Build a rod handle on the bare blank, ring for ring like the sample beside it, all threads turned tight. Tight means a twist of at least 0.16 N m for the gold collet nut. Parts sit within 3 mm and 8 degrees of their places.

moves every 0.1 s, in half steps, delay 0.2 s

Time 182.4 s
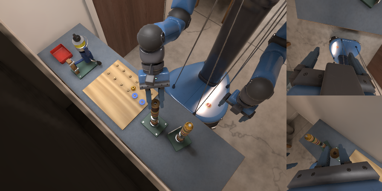C567 R500650304506580440400500490030e527647400 L583696314500600500428500569094e632657374

hold
R500502500
R500506500
R500518500
R500530500
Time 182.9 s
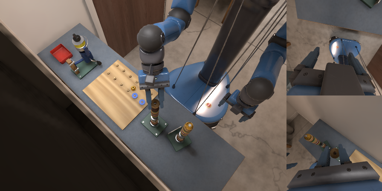C567 R500651304506580440400500490030e527647400 L583696313500600500428500569094e632657374

R501540501
R500542503
R499526501
hold
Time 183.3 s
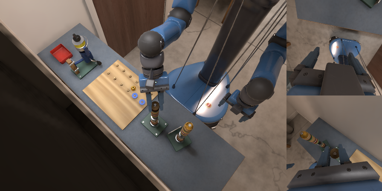C567 R500658304506580440400500490029e528648403 L583696313500600500428500569094e632657374

hold
hold
hold
R499502501500500500510
R499502501500500500509
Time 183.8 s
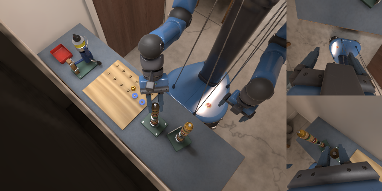C567 R500660304506580440400500490029e529649404 L583696313500600500428500569094e632657374

hold
R500500500
R499498516
R496496543500498500500
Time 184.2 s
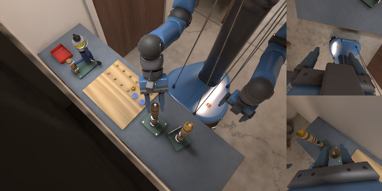C567 R500660305506580440400500490038e529649404 L583696313500600500428500569094e632657374

R490504558503490503500
R486520560507480507500
R482532552510472509500
R481538539510468512500
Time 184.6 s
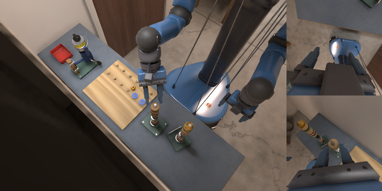C567 R498661314508581441401498485038e529651409 L583696313500600500428500569094e632657374

R479540532512468514500
R480542533513468512500
R482540532510468512500
R480540533510468512500
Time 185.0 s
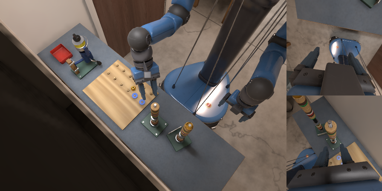C567 R494670323513586451408492461038e528652412 L583696313500600500428500569094e632657374

R480540533512466511500
R479538532510466512500
R480538533510468512500
R480540533512468514500
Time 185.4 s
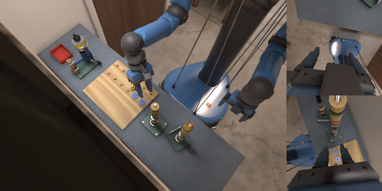C567 R490679330516591462422488439038e526651413 L583696314500600500428500569094e632657374

R477540534512468514500
R477538534510468512500
R480538533510468512500
R479540535510468512500
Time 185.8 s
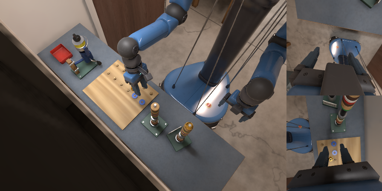C567 R485688337515595474441488420038e525651413 L583696313500600500428500569094e632657374

R477540534510468512500
R477538534512468514500
R479538532512468514500
R477538531510468512500
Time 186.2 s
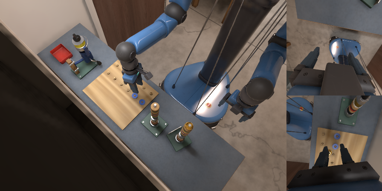C567 R480697345512598485464490407038e525652414 L583696313500600500428500569094e632657374

R476538532510468512500
R476538532510468512500
R480538528509472511500
R487540520507480507500
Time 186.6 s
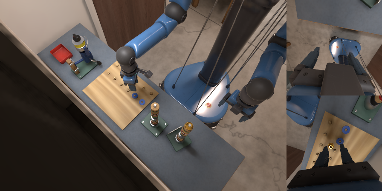C567 R475705352504600495488496401038e525652415 L583696313500600500428500569094e632657374

R493530510504490504500
R497512503
hold
hold
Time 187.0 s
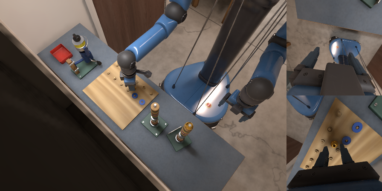C567 R472713356500600500501500400038e525652415 L583696313500600500428500569094e632657374

hold
hold
R500500500
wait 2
R503510500
R506522500
R504526501
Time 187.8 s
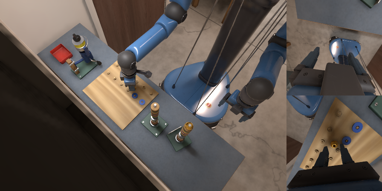C567 R472713356500600500501500400038e525652416 L583696313500600500428500569094e632657374

R500524500
R500520500
R500518500
hold
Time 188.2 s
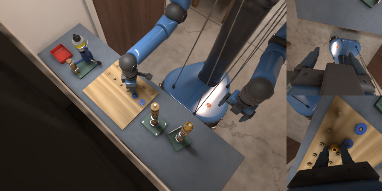C567 R473718356500600500501500400038e526652415 L583696313500600500428500569094e632657374

R500502500
hold
hold
hold
R500500500500500500480
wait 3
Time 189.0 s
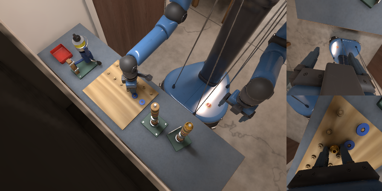C567 R473720356500600500501500400038e525652415 L583696313500600500428500569094e632657374

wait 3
R500498500500500500491
hold
R500494500
R500492500
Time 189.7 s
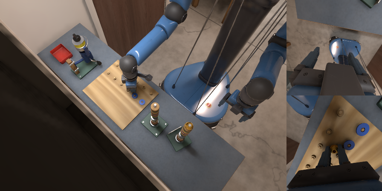C567 R473720356500600500501500400025e525652415 L583696313500600500428500569094e632657374

hold
hold
hold
R500496500 L500496500
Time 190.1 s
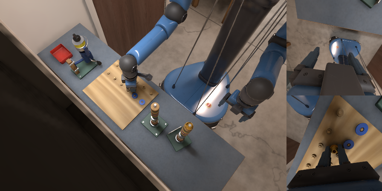C567 R473719356500600500501500400025e525652415 L583696313500600500428500569094e632657374

R500484500e500486500 L500484500e500486500
R500470500e500468500 L500468500e500468500
R501456501e500458500 L500456500e500458500
R501446501e501458501 L501448501e499458499
R501450501e501460501 L500450500e499460499
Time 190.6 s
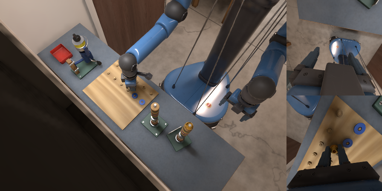C567 R473716355500600500501500400025e525649415 L583692313500600500428500569094e632654374

R500460500e500460500 L500458500e499460499
R499462499e500460500 L500462500e500460500
R499460499e500460500 L500462500e501460501
R500460500e500460500 L500462500e500460500
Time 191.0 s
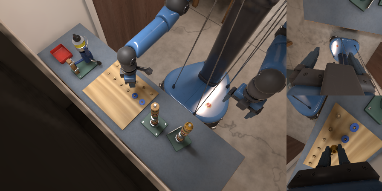C567 R473705356500600500501500400025e526640416 L583681313500600500428500569094e631644374

R501464501e500460500 L501464501e501460501
R501474501e500460500 L501474501e503460503
R500488500 L500488500
hold
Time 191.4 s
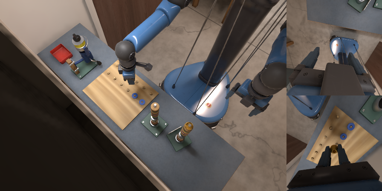C567 R473697356500600500501500400025e526631415 L583673313500600500428500569094e631635374

hold
hold
hold
R509478481500498500500
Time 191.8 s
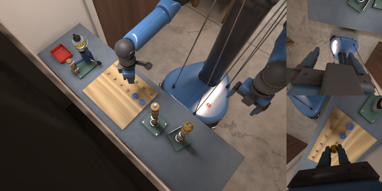C567 R473695356500600500501500400025e525628415 L583671313500600500428500569094e632633374

R518456460500494500500
R524444444500484500500
R524440438500474500500
R524442441500466500500
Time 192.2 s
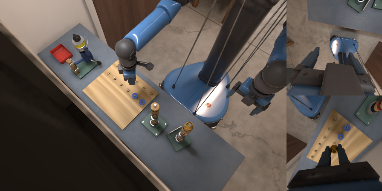C567 R475691351500600500503500400025e525627413 L583671314500600500428500569094e632633374

R523446445500464500500
R520448448501464499500
R520448448501462499500
R520448448500462500500
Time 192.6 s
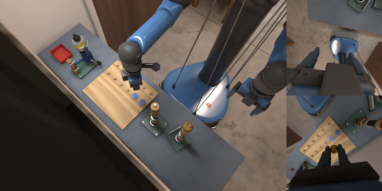C567 R480678338499600500526500404025e524624405 L583671313500600500428500569094e632633374

R522450449500462500500
R522450449499464499500
R520448448499464499500
R522448447500464500500
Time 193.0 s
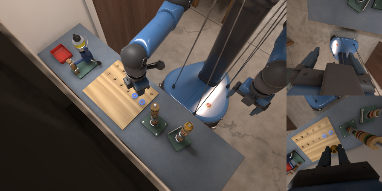C567 R485667327500600501553501415025e523619396 L583671313500600500428500569094e632633374

R522448447500464500500
R525450447500464500500
R529456448500466500500
R536478455500478500500
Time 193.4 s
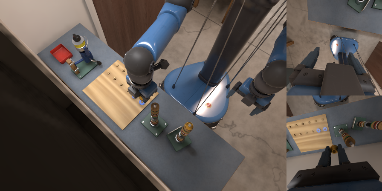C567 R489656315500600500575500433025e522613386 L583671313500600500428500569094e632633374

R538500467
R523506483
hold
hold
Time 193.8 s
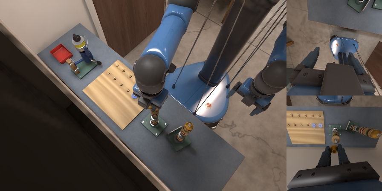C567 R497651305500600501585501447025e524607379 L583671313500600500428500569094e632633374

hold
hold
R500500500500498500500
hold
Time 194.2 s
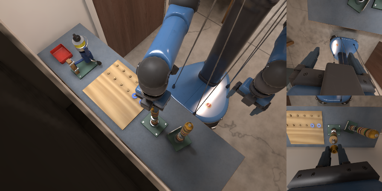C567 R498651305500600500585500447025e524607378 L583671313500600500428500569094e632633374

hold
hold
R511500515
R518504528
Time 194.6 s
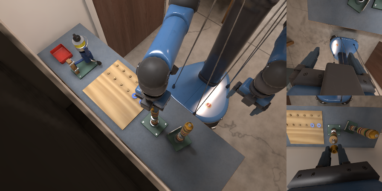C567 R498651304500600500585500447025e524607378 L583671313500600500428500569094e632633374

R514508521
R505510507
R503512500
R501514499
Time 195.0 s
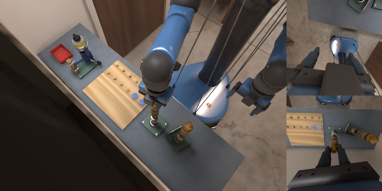C567 R500652308500600500585500447025e526611382 L583671313500600500428500569094e632633374

R499516499
R500520500
R500516500
R501510501
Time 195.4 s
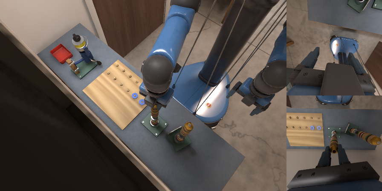C567 R500655308500600500585500447025e526611382 L583671313500600500428500569094e632633374

hold
hold
hold
hold
